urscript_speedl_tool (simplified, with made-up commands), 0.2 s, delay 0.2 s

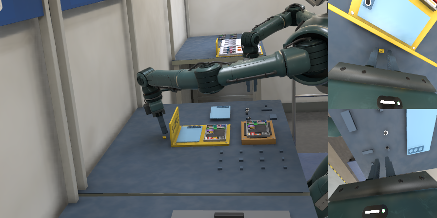R 330 495 1858, 0 100 0, -99 0 16, 16. L -48 555 1603, 21 98 2, 10 0 -100, 25. Base. Camera 592, -2 29 96, 100 9 0

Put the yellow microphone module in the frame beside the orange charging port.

right: speedl(in_tool([0.000, 0.000, 0.000, 0.00, 0.00, 0.00]), a=5)
right: rq_move(217)
left: speedl(in_tool([0.000, 0.000, 0.000, -0.01, 0.01, -0.02]), a=5)
left: rq_move(197)
set_base([0.000, 0.000, 0.00])
